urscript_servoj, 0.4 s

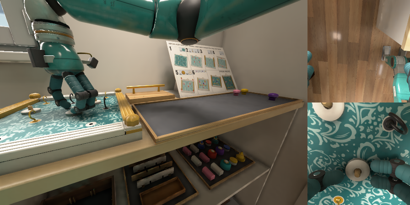R joints 112 30 -68 91 -94 96 40, 474 53 826, 0 -1 -100, -71 -71 0, 33, tips 0 -27 128, 12 23 131, -12 22 130. L joints 97 124 -53 131 -65 94 -52, 330 396 954, -2 8 -100, 2 -100 -8, 126, tips 0 75 145, 12 -74 147, -12 -74 147. Torso joints 355. Base. Head -23 17. Camera 178 -36 921, 88 -37 -30, -39 -92 0
servoj([1.9635, 0.5238, -1.1928, 1.5885, -1.6404, 1.6697, 0.6939]) # right
rq_move(188) # right
set_thumb([0.000, -0.027, 0.128]) # right
set_index([0.012, 0.023, 0.131]) # right
set_middle([-0.012, 0.022, 0.130]) # right
servoj([1.7010, 2.1607, -0.9208, 2.2836, -1.1288, 1.6349, -0.9081]) # left
rq_move(0) # left
set_thumb([0.000, 0.075, 0.145]) # left
set_index([0.012, -0.074, 0.147]) # left
set_middle([-0.012, -0.074, 0.147]) # left
set_torso([0.355])
set_base([0.000, 0.000, 0.0000])
set_head([-0.3985, 0.2995])

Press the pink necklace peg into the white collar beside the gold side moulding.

servoj([1.9556, 0.7118, -1.1292, 1.7437, -1.5694, 1.7229, 0.6717]) # right
rq_move(182) # right
set_thumb([0.000, -0.027, 0.129]) # right
set_index([0.012, 0.026, 0.130]) # right
set_middle([-0.012, 0.026, 0.130]) # right
servoj([1.7011, 2.1600, -0.9205, 2.2837, -1.1290, 1.6352, -0.9071]) # left
set_base([0.000, 0.000, -0.0001])
set_head([-0.3962, 0.2998])
